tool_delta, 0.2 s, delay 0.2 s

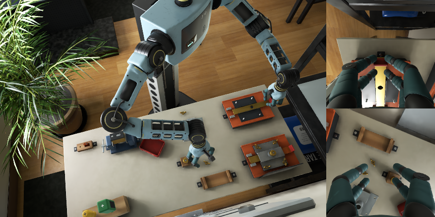R 102 1015 239, 15 96 -24, -81 -2 -58, 53, tips 19 -35 130, 19 35 131, -19 35 131, -19 -35 131. L 488 1076 551, 0 100 0, 25 0 -97, 15, tips 19 16 131, 19 -15 131, -19 -15 131, -19 16 131. Base. Camera 1138, -6 90 44, 100 7 0

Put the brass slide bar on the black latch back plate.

R500500500500500500501t500500500i500500500m500501500r500500500 L488501500500500500501t500500500i500499500m500499500r500501500
